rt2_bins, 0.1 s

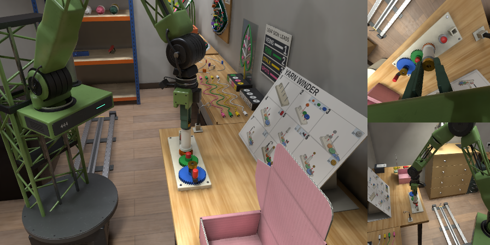R 719 0 122, 0 0 -100, -26 97 0, 25. Base. Camera 1128 -697 580, -45 75 -48, 86 51 0

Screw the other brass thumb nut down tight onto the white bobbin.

0 128 128 129 128 128 128 169 128 128 128
